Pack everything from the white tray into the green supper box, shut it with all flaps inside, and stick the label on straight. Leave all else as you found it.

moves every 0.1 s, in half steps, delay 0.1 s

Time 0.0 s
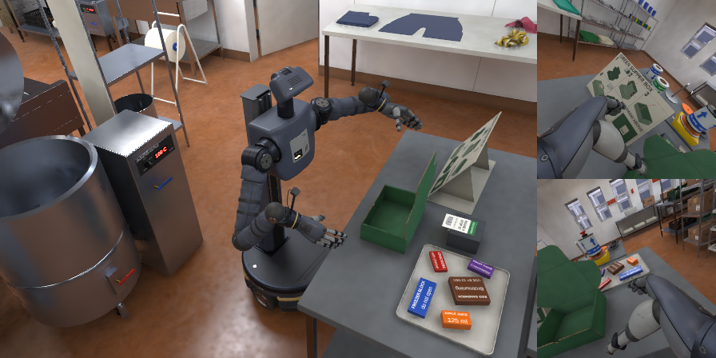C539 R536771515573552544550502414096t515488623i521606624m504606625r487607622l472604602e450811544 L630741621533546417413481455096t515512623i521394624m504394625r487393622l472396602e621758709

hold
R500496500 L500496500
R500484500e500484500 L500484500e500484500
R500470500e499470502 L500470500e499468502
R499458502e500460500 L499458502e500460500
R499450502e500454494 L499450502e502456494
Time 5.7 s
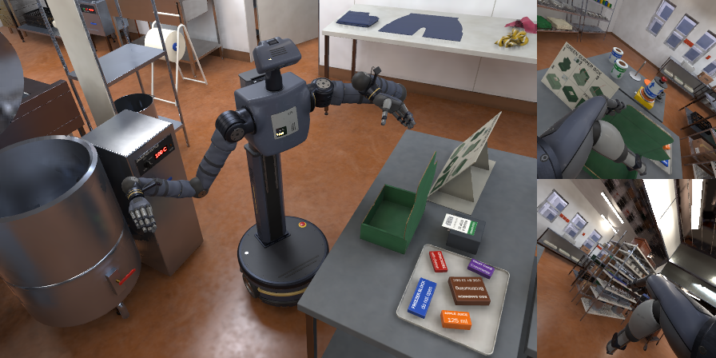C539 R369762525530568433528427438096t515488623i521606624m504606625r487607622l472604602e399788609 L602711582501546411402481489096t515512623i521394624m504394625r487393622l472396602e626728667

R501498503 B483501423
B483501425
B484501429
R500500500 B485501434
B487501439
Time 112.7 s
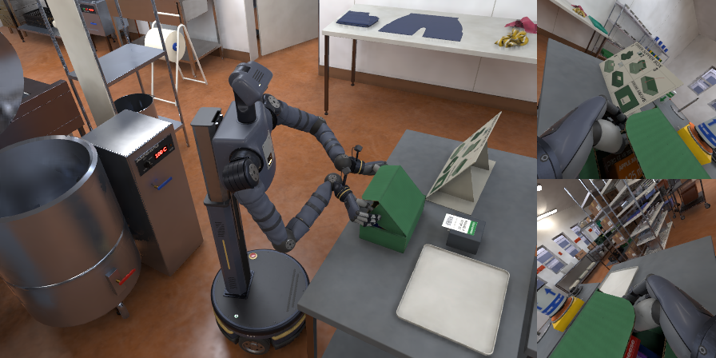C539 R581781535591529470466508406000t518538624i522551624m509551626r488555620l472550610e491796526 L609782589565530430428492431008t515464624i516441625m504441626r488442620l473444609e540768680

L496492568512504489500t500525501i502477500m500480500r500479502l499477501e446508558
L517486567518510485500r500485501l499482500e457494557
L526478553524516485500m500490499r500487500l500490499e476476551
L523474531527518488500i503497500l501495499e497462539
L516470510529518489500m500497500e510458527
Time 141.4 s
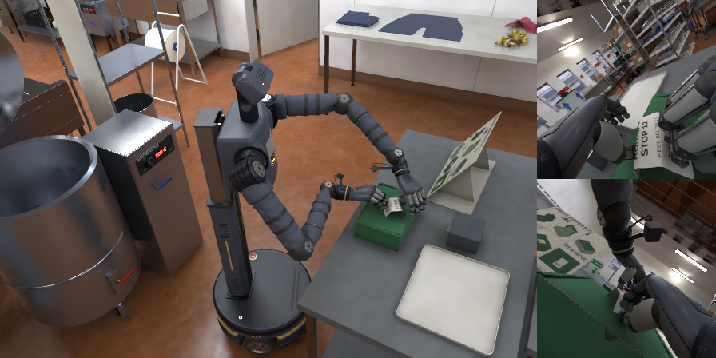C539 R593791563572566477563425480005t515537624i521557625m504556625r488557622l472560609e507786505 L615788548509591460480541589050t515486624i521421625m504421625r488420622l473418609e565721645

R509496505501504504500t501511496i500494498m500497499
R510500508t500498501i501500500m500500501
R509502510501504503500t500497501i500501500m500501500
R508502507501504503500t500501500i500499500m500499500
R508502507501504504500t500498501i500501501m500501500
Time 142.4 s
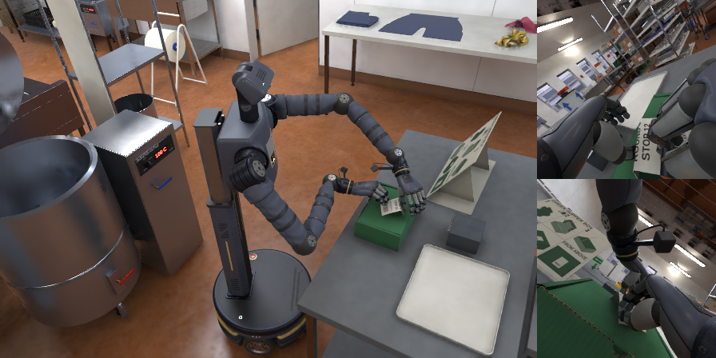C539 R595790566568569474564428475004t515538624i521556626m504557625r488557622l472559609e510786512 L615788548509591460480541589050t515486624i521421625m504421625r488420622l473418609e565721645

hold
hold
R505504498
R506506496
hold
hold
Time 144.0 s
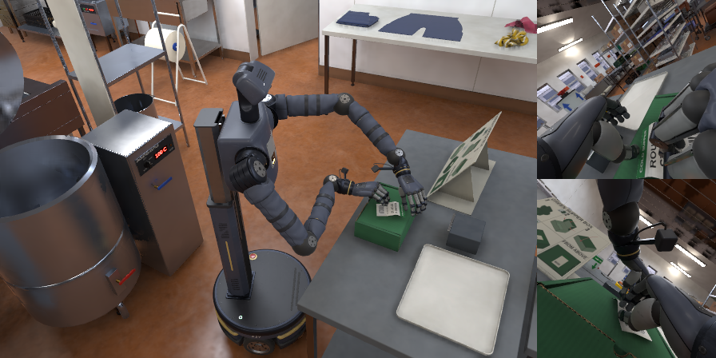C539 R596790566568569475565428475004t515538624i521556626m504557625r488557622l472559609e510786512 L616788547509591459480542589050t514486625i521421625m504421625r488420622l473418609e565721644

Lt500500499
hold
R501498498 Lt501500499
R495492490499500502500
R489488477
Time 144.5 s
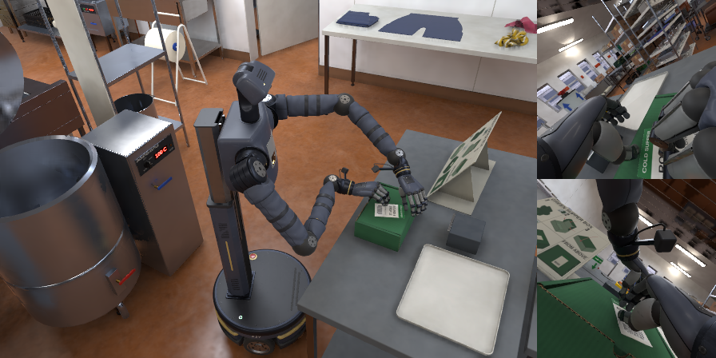C539 R596790565567569475565428475004t515538624i521556626m504557625r488557622l472559609e510786512 L616788547509591459480542588050t514486624i521421625m504421625r488420622l473418609e565722644

R482492460e486492459 Lt501500500
R478498446e480490449
R480500442e472492446
R479500444e471492450
R482504454e474492457
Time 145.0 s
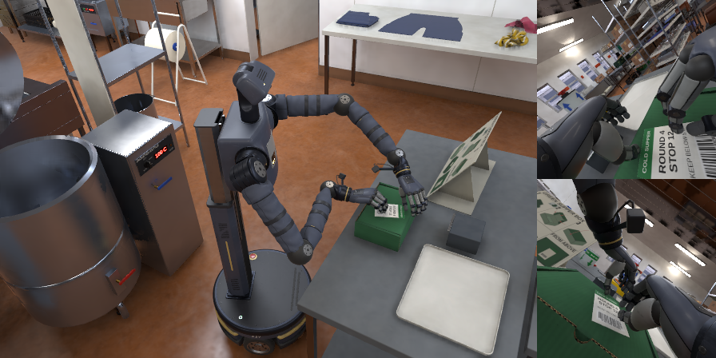C539 R590789553567570474565428476004t515538624i521556626m504557625r488557622l472559609e505784501 L616788547509591459480542588050t515486624i521421625m504421625r488420622l473418609e565722644

R488510466e479494469
R494512481e485496482
R497512490
hold
hold
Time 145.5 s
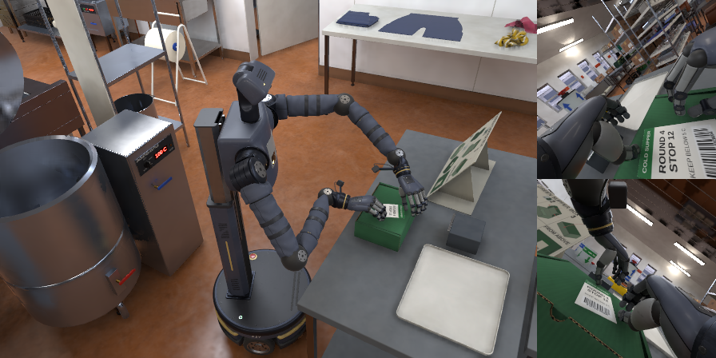C539 R588791546567570475565428476003t515538624i521556626m504557625r488557622l472559609e500783493 L616788547509591459480542588050t515486624i521421625m504421625r488420622l473418609e564722644

R500502500
Rt499499500
Rt499498500
hold
R499500502
R497498501t499497501
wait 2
Rt500498501
hold
R501500504
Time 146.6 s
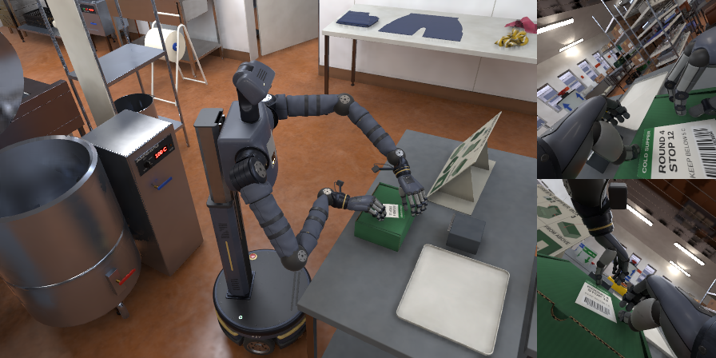C539 R588791546567570474565428476004t515538624i521556626m504557625r488557622l472559609e500783493 L616788547509591459480542588050t515486624i521421625m504421625r488420622l473418609e565722644

R501500509
R500502513
R499502515
R497502514
R497500514
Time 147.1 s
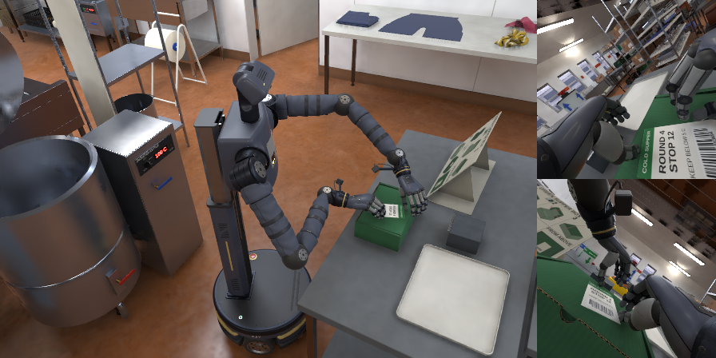C539 R588791548567570474565428476004t514538625i521556626m504557625r488557622l472559609e500784496 L616788547509591459480542588050t515486624i521421625m504421625r488420622l473418609e565722644

R497500516t503497501
R497502514t502497500
R498502512t502497500
R498500512
R499500510t501496501
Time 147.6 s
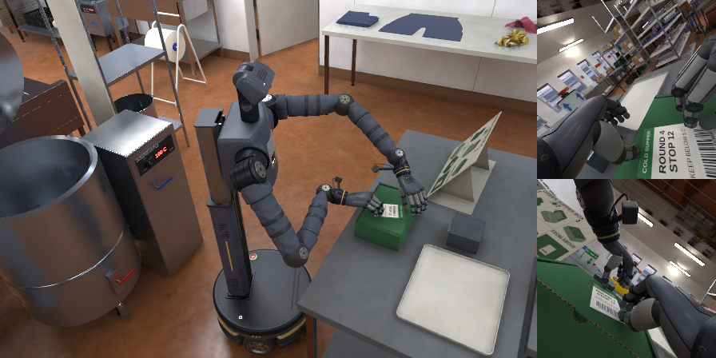C539 R587791552567570474565428476004t515538624i521556626m504557625r488557622l472559609e501785499 L616788547509591459480542588050t515486624i521421625m504421625r488420622l473418609e565722644

hold
hold
hold
R499484496501500503500t500497501
R499466489504498508500e513486486
R500460477506498515500t499500500
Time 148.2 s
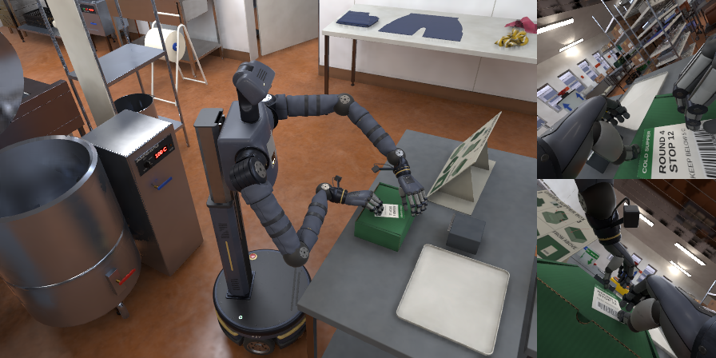C539 R586790553566570475566429475006t516535625i521556626m504557625r488557622l472559609e502785499 L616788547509591459480542588050t515486624i521421625m504421625r488420622l473418609e565722644

R498464468506496521500t499502500
R499472472506496519500
R500480481504496512500
R499490491502498505500
hold
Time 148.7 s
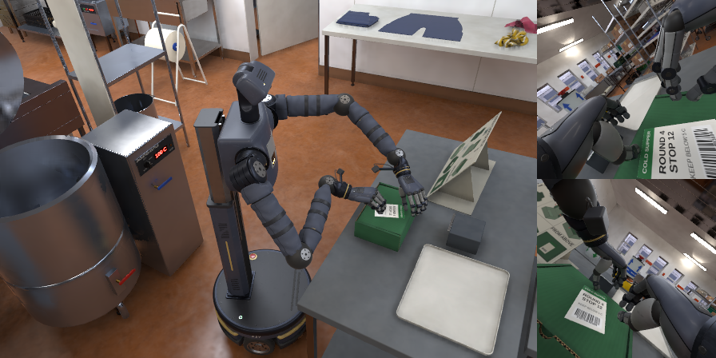C539 R586782547556581481576441474005t515536625i521556626m504557625r488557622l472559609e504780493 L616788547509591459480542588050t515486624i521421625m504421625r488420622l473418609e565722644

hold
hold
Rt504502500i500505501m500501500
Rt527513495i502528502m499515505r499506502l500501501
Rt545529483i504560492m499547505r497530505l495512501
Rt545544468i504571479m500578490r496558497l489533497
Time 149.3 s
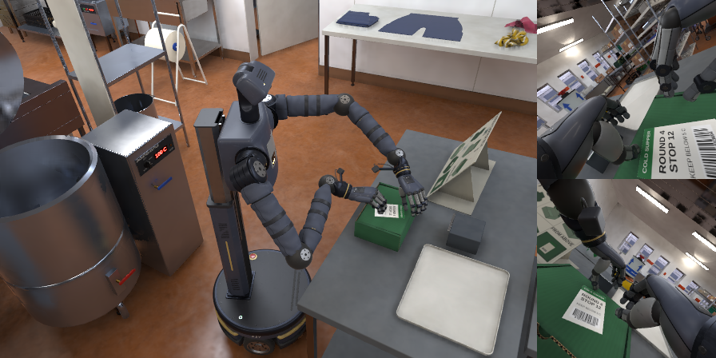C539 R586781547556581481577441474011t530542624i522572628m504565628r487560623l472560609e504780493 L616788547509591459480542588050t515486624i521421625m504421625r488420622l473418609e564722644

Rt522550458i503556473m501574477r496573479l486549486
Rt497543463i502529480m502547476r498557473l492549478
Rt490525477i501511490m501519486l495531480
Rt493509493i499500501m500504496l499512490
Rt499493505i493478517m499479513r500494505
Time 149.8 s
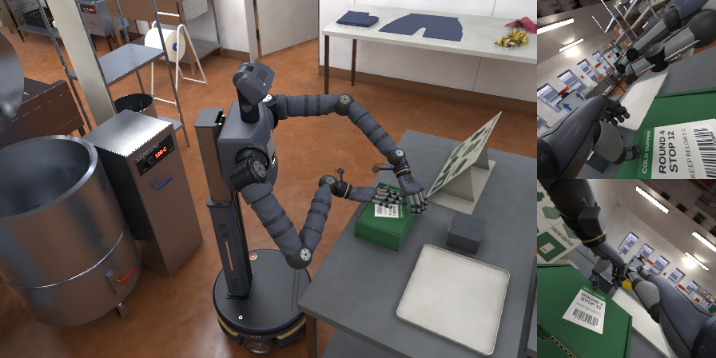C539 R586781547556581481577441474027t559602575i526639601m504648608r483641601l458619589e504780493 L616788547509591459480542588050t515486624i521421625m504421625r488420622l473418609e564722644

Rt496479513i490444527m499432516r502454521l502483511
Rt485465513i493422521m501404484r505411502l512441511
Rt472457503i498431507m503420457r507410465l519422482
Rt471461495i500458497m502461455r506445447l516440461
Rt479475493i501484497r503484461l510476464
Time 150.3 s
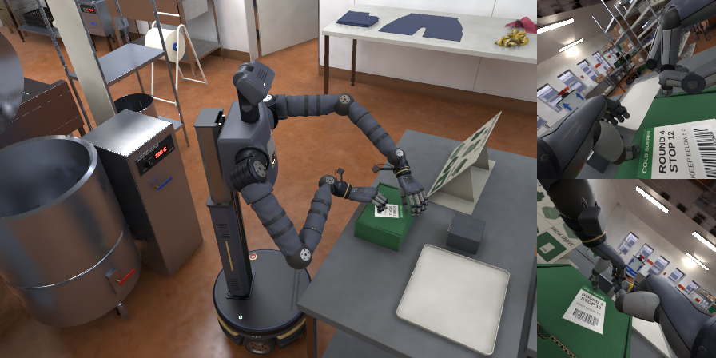C539 R586781547556581481577441474000t539565587i517558627m505547591r489546592l471548590e504780493 L616788547509591459480542588050t515486624i521421625m504421625r488420622l473418609e564722644

Rt490488496i500495498m500498493l504497484
Rt495498498m500500495r500499496l501500494
R501512498499500497500t498499499i500497499
R499536497497500490500t499499498i499500500r500500499 L500502500
R496548499496500488500t499499498i500501500l500500499
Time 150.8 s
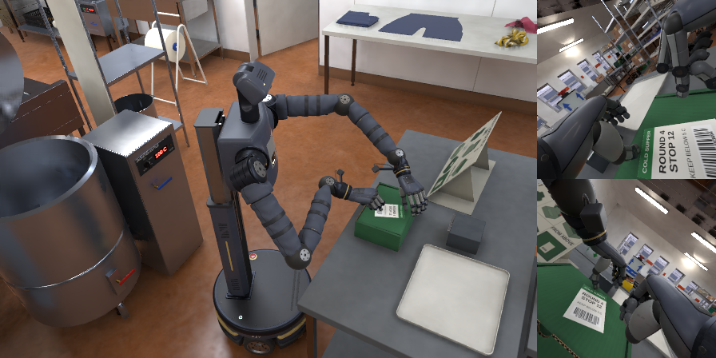C539 R586783546557580481576440474000t523545582i517548625m506544575r490540566l478539560e503781493 L616788547509591459480542588050t515486624i521421625m504421625r488420622l473418609e564722644

R496544499496500488500t499500498i500501500e478508497 L498504499
R498534499497500490500i500499500e486504497
R500524500t499500500i500502501e492504499 L500504500t500500501
R502512501t499500500i500502501
hold
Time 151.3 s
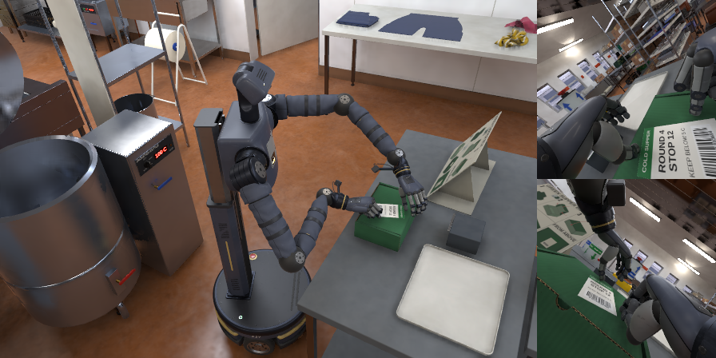C539 R586793546563574478571433476000t522544580i517548625m506544574r490540566l478539560e498783492 L616788547509591459480542588049t515485624i521421625m504421625r488420622l473418609e564722644

hold
hold
Lt500502500
hold
hold
Lt501502500
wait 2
R501500503
R502502505
R502502507 Lt500502500
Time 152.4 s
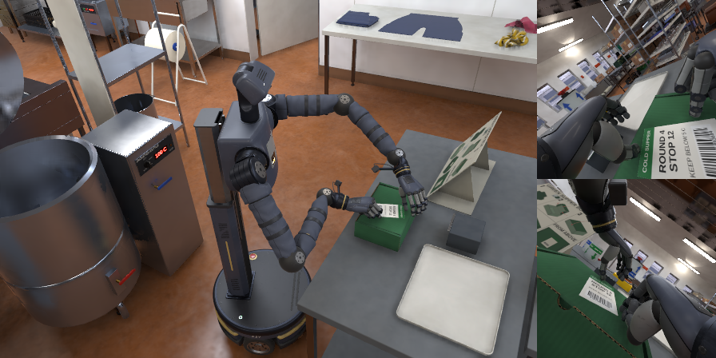C539 R586793547563575478571433476000t521544580i518548625m506544574r490540566l478539560e498783492 L616788547509591459480542589049t515485625i521421625m504421625r488420622l473418609e565722644

R500502506
R500502506
R499500508 Lt500503500
R499500508
R499500508
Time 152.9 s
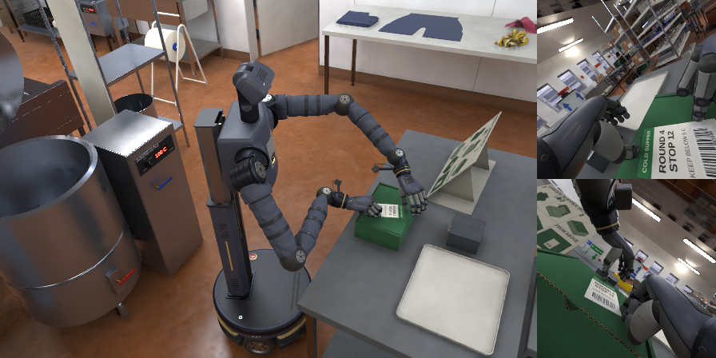C539 R586793549563575478571433476000t521544580i518549625m506544574r490540566l478539560e498784494 L616788547509591459480542589050t515485624i521421625m504421625r488420622l473418609e565722644

R499500508i499499500
R497502508
R499502504i500499500
Lt501503500
hold
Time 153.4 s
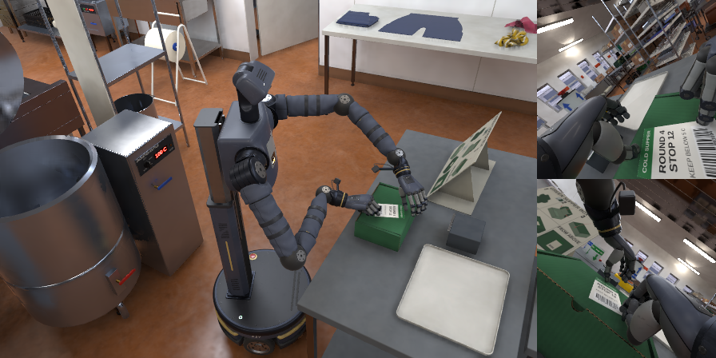C539 R585793550563574478571433476000t521544580i517548625m506544574r490540566l478539560e499785496 L616788547509591459480542588050t515486624i521421625m504421625r488420622l473418609e565722644

hold
R501480498499496502500
R500462494501488503500
R501462485501478504500
R501470479499468508500e492450430
R501472479501464509500e489438422
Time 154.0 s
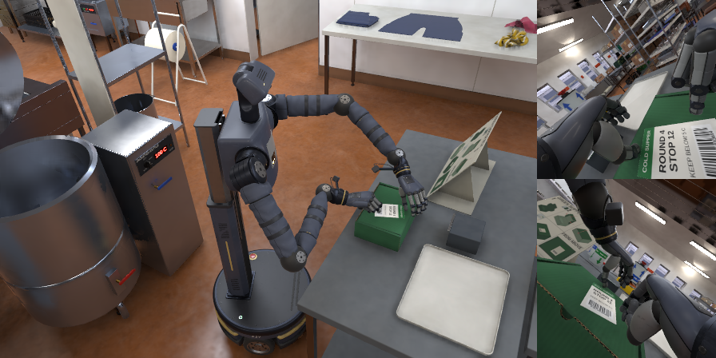C539 R585787549563576484574435483000t521544580i517548625m506544574r490540566l478539560e499781490 L616788547509591459480542588050t515485624i521421625m504421625r488420622l473418609e565722644

R501472479501464509500
R501472479501464509500
R502474482502466507500
R501478485502472507500
R499484489501480504500
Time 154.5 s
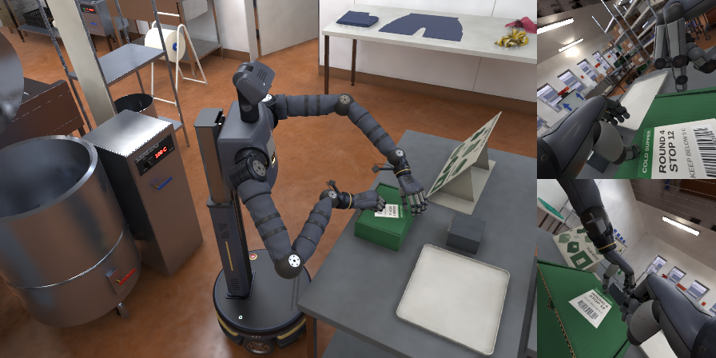C539 R585780544559581505580441509000t521544580i517548625m506544574r490540566l478539560e494764471 L616788547509591459480542588050t515486624i521421625m504421625r488420622l473418609e565722644

hold
R501498498
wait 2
Ri500501500 Lt500503501
Rt499500507i499509502m500500504r500500501
Rt498492529i499527505m499504521r500498513l500498505
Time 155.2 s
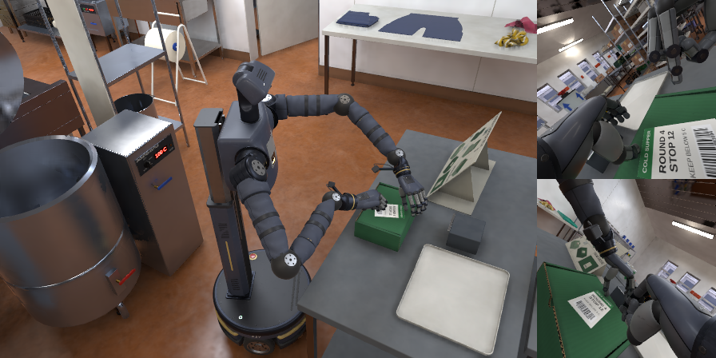C539 R585778543556582510580443516000t521544580i517548624m506544574r490540566l478539560e492759467 L616788547509591459480542588050t515486624i521421625m504421625r488420622l473418609e564722644

Rt495468543i500546502m498526543r498510539l500501526
Rt495449535i501542499m498552545r497546554l497525546
Rt496454516i504530496m499552529r496564542l494555541
Rt498471500i504515496m500535509r499556517l494564517
Rt500488498i503509498m500516500l498540499
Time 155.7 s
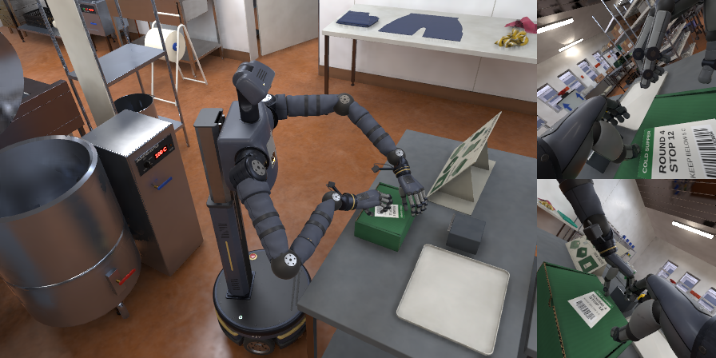C539 R585778543556582510580443516077t516500625i518597626m504587625r487577622l474559606e492759467 L616788547509591459480542588050t515486625i521421625m504421625r488420622l473418609e564722644

Rt500495499i502504499m500510500r501511498l501513495
Rt500498500i501502500l500507496
Rt500506501i500496501m500497500r500499499l499500500
R502502501500498500500t500515501i500485501m500489500r500489500l500496502 Lt501503500
R502502501500496500500t500513501i500485501m500489500r500489500l500494503
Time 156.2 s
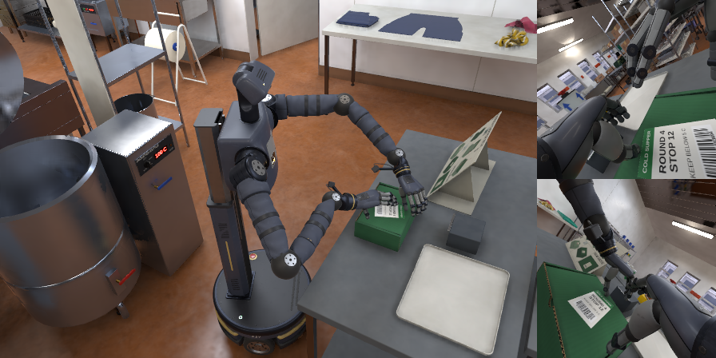C539 R585778543556582510580443516096t515489623i521605624m504605626r488606622l472602603e492759467 L616788547509591459480542589050t515486625i521421625m504421625r488420622l473418609e564722644

R502502501500494500500t500511501i500488500m500488500r500488500l501495502
R504504501502492501500t500505500i500489500m500488500r500489500l500492503 Lt500503499
R504504501502492501500i500488500m500488500r500488500l500485503
R503504503500490500500t500501498i500488500m500488500r500488500l500482502
R505504504500488500500t500508500i500488500m500488500r500488500l500486500
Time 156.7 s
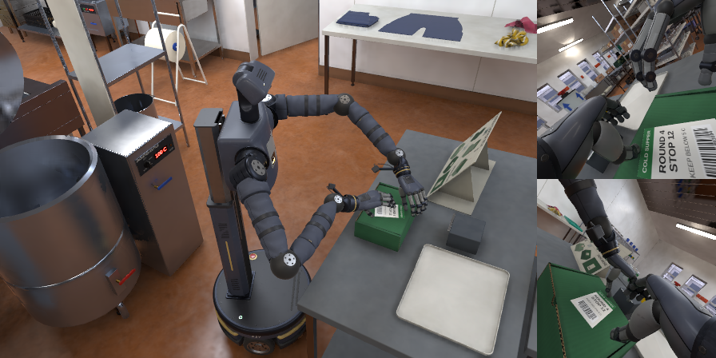C539 R586779544555582514579443520065t515505625i521583626m504585626r488587622l472589609e492757466 L616788547509591459480542589050t515486624i521421625m504421625r488420622l473418609e564722644

R505504504500488500500t500511500i500493500m500488500r500488500l500490500
R505506504500486500500t500511500i500494500m500494500r500493500 Lt501503501
R505506504500486500500t500510500i500497500m500495500r500495500
R505504504500488500500i500499500m500499500r500497500
R503504503500488500500t500503499i500496499m500496499
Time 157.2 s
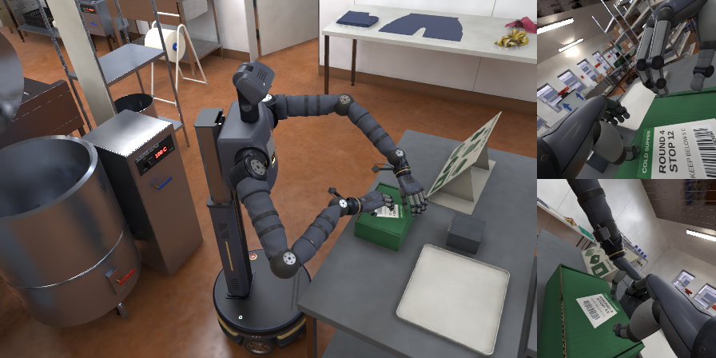C539 R587780545553582521576443530040t515516625i521571626m504572626r488573622l472572609e492755465 L616788547509591459480542588050t515486624i521421625m504421625r488420622l473418609e564722644

R503506503500486500500t500502500i500499500m500499500
R505506504500486500500t500503500i500499500r500499500
R505504504500488500500t500507499i500498500m500499500
R505506504500488500500t500501500i500501500m500500499
R505504504500488500500t500502500i500501500m500500499
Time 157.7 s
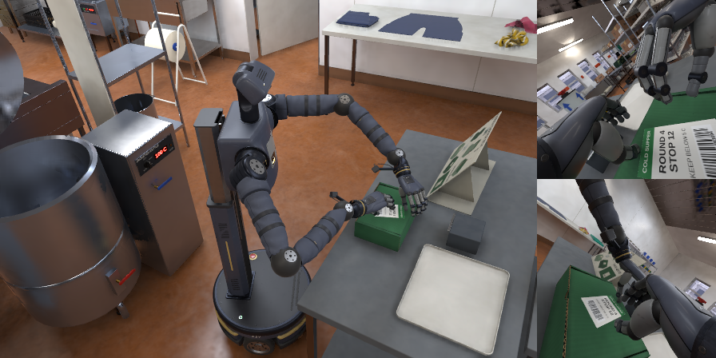C539 R588782546550582527572443540032t515523624i521568625m504569625r488570622l472572609e493751464 L616788547509591459480542588050t515486624i521421625m504421625r488420622l473418609e565722644

R506504502499488502500m500501500
R505504504500488500500
R505506504500488500500
R503510503502490501500
R504512501500492500500
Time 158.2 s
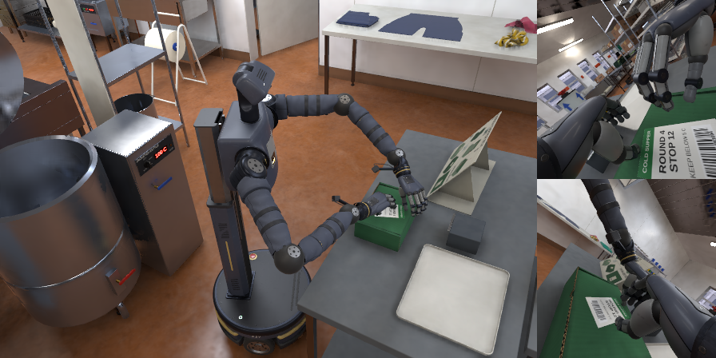C539 R589783548547582533567443548030t515524624i521569625m504570625r488570622l472572609e496746463 L616788547509591459480542588050t515486624i521421625m504421625r488420622l473418609e564722644

R501514503500494500500
R502514501
R500514500
R500510500
R500510500500498500500
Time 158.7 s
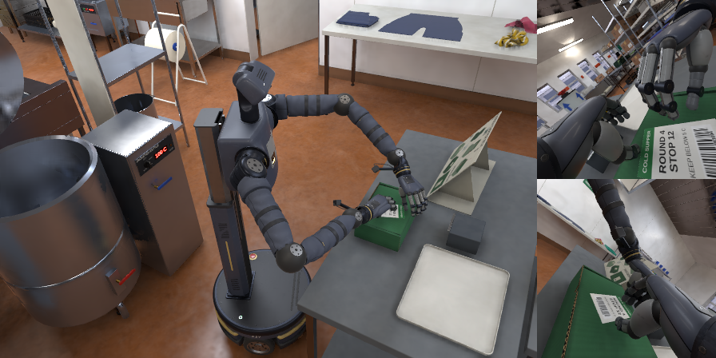C539 R589787548545582535565443550030t515524624i521569625m504570625r488570622l472572609e497746463 L616788547509591459480542588050t515486624i521421625m504421625r488420622l473418609e564722644

R500508500
R502504501
hold
hold
R500506500 L500506500
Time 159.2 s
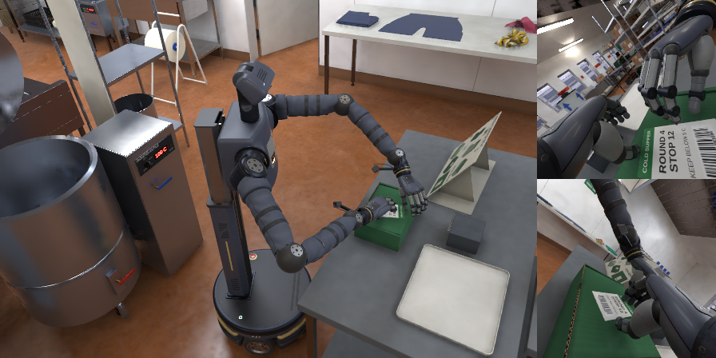C539 R590788548545582535564443551030t515524624i521569625m504570625r488570622l472572609e497747463 L616788547509591459480542588050t515486624i521421625m504421625r488420622l473418609e564722644

R500512500 L500508500
R500514500 L498510499
R500514500 L498512499t500503501
R502516501
R504516501t500496501 L500514500
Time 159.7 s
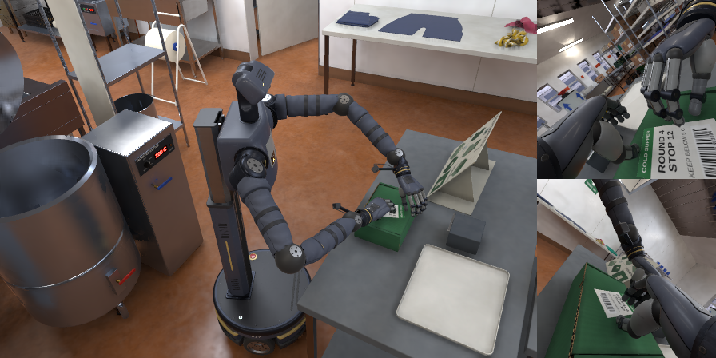C539 R589790548545582535564443551026t515528624i521569625m504570625r488570622l472572609e497748464 L616788547509591459480542589049t514485625i521421625m504421625r488420622l473418609e564722644

R505514504t500494501
R506514506t500492501
Rt500491502 Lt502505500
R505512504t500490502
Rt501489502
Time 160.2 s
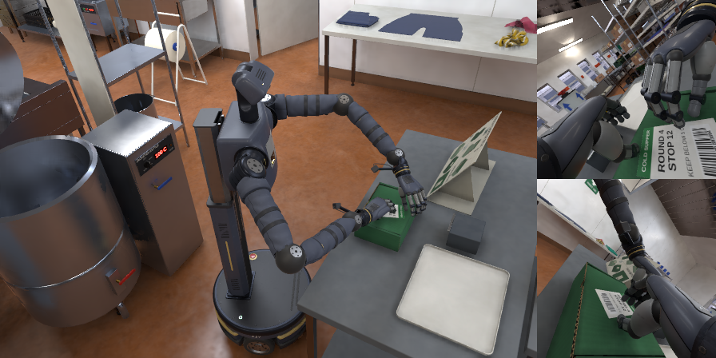C539 R589790549545582535564443551026t514529623i521569625m504570625r488570622l472572609e497749464 L616788547510591459480542589048t514484625i521421625m504421625r488420622l473418609e565722644

Rt501488502
Rt501488502 Lt502506500
R503516503t501487502
R505518504t502487502
R504520506t502486502 Lt503507500
R504522506
R506522508t503485503 L503514499
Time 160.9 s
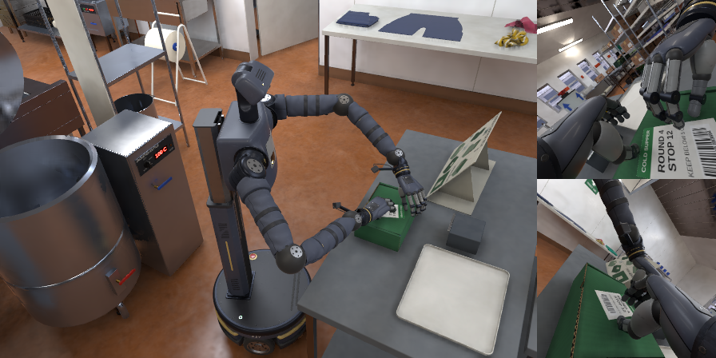C539 R589790549546582535564442551027t514527623i521569625m504570625r488570622l472572609e497749464 L616788547510591459480542589049t514485624i521421625m504421625r488420622l473418609e564722644

R506522508 Lt503506501
R506522508t504484503 Lt503506501
R507524511
R507526511t506484502 Lt504506501
R507526511
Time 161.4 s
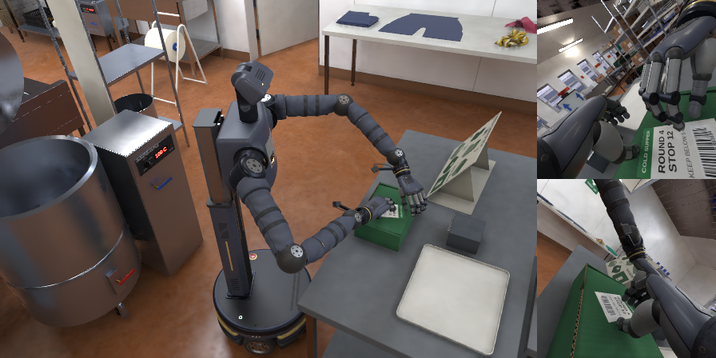C539 R589789550546582535564443551030t512525625i521569625m504570625r488570622l472572609e498749465 L616788547510591459480542589050t514485624i521421625m504421625r488420622l473418609e565722644

Rt507485501
Rt508485501
hold
Rt509486502
Rt510486502
R506526508 Lt503506500
R505526510t510486502
